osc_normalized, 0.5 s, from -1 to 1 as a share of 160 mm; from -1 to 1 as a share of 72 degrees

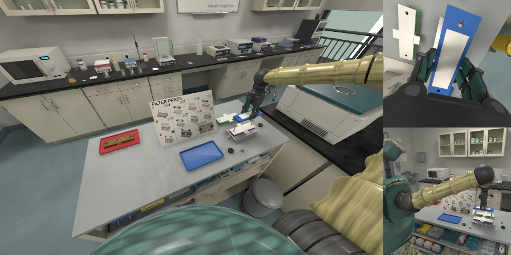R 667 -525 186, 1 0 -100, -98 -19 -1, 55. Base. Head -14 44. Camera 130 -21 686, 70 -17 -70, -24 -97 0

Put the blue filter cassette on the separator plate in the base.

[-0.175, -0.035, -0.062, 0.001, -0.001, -0.003, 0.18, 0.000, 0.000, 0.000, 0.000, 0.000]
